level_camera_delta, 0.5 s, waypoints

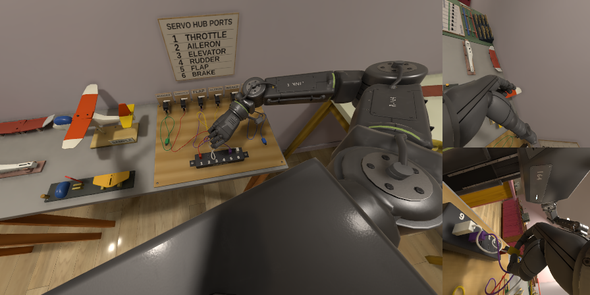R -28 414 251, -64 76 -9, -27 -33 -90, 3, tips 14 28 91, 15 49 92, 5 38 53, -9 36 47, -18 35 43. L -366 128 211, 33 25 91, 88 -43 -20, 81, tips 13 10 103, 18 -89 104, 3 -89 105, -11 -90 102, -24 -88 86. Base. Head -26 60. Camera 489, 0 87 49, 100 0 0

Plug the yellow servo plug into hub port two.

R480519478523473535497t501509496i502492496m500500500r500499500l501499501 L500500500500500500500 B500500500 E500499
